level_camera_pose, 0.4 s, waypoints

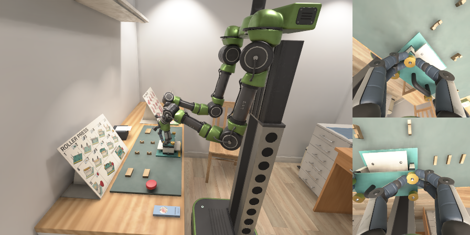R -49 544 1087, -1 100 0, 1 0 100, 14, tips 0 -15 144, 12 16 146, -12 15 146. L -59 545 950, 1 100 0, -63 0 77, 14, tips 0 16 144, 12 -14 146, -12 -17 146. Base. Camera 1510, 1 37 93, 100 -3 0
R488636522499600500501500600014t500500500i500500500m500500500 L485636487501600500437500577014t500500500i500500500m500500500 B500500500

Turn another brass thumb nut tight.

R487636521499600500561500579000t500522490i500482493m500482493 L485636488500600500487500599000t500479489i500518493m500521491
